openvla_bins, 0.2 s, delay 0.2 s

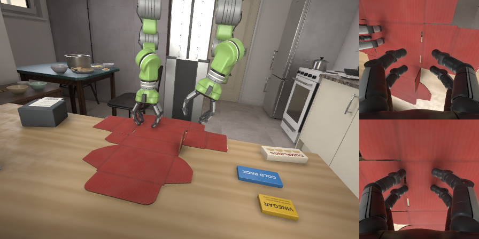R -139 11 790, -8 92 39, 98 15 -14, 46, tips 18 -31 146, 18 31 146, -18 31 146, -18 -31 146. L 58 -17 705, -42 81 41, 89 46 0, 46, tips 18 31 147, 18 -31 147, -18 -31 147, -18 31 147. Base. Camera 1103, 9 -91 -40

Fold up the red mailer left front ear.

128 128 128 128 128 128 101 128 128 128 128 128 128 128 128 128 128 128 128 141 134 159 129 124 136 93 128 128 128 128 128 128 128 128 128 128 128 128 128 128 128
